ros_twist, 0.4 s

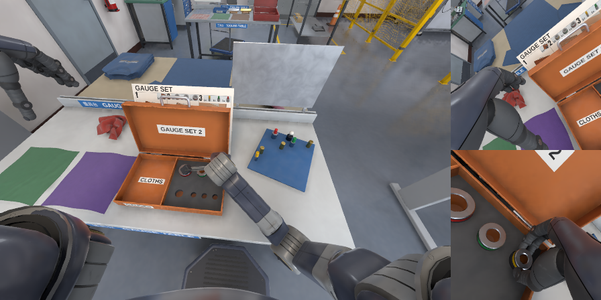R 431 71 39, 0 0 -100, 99 15 0, 26, tips 15 26 124, 24 67 125, 6 68 125, -10 43 56, -22 42 51. L 368 400 413, 0 0 -100, -100 0 0, 96, tips 15 12 123, 21 -106 124, 4 -106 125, -13 -107 122, -28 -104 102. Base. Head 5 52. Camera 107 9 606, 61 5 -79, 9 -100 0

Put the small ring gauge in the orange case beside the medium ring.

right_twist: {linear: {x: 0.000, y: 0.000, z: -0.009}, angular: {x: 0.00, y: 0.00, z: 0.00}}
right_gripper: {position: 0.012}
right_thumb: {thumb_x: 0.000, thumb_y: 0.000, thumb_z: 0.000}
right_index: {index_x: 0.000, index_y: 0.000, index_z: 0.000}
right_middle: {middle_x: 0.000, middle_y: 0.000, middle_z: 0.000}
right_ring: {ring_x: 0.000, ring_y: 0.000, ring_z: 0.000}
right_little: {little_x: 0.000, little_y: 0.000, little_z: 0.000}
left_twist: {linear: {x: 0.000, y: 0.000, z: 0.000}, angular: {x: 0.00, y: 0.00, z: 0.00}}
left_gripper: {position: 0.096}
left_thumb: {thumb_x: 0.000, thumb_y: 0.000, thumb_z: 0.000}
left_index: {index_x: 0.000, index_y: 0.000, index_z: 0.000}
left_middle: {middle_x: 0.000, middle_y: 0.000, middle_z: 0.000}
left_ring: {ring_x: 0.000, ring_y: 0.000, ring_z: 0.000}
left_little: {little_x: 0.000, little_y: 0.000, little_z: 0.000}
cmd_vel: {linear: {x: 0.000, y: 0.000}, angular: {z: 0.000}}
head: {pan: 0.00, tilt: 0.00}
